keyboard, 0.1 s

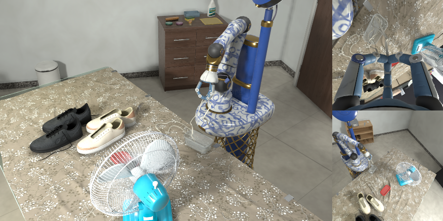R 202 857 1405, -18 92 -35, -52 -39 -76, 0, tips 0 -8 134, 6 4 134, -7 5 134. Camera 1154, 0 55 83, 100 0 0

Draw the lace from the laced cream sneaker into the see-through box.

> f1 w1 x1
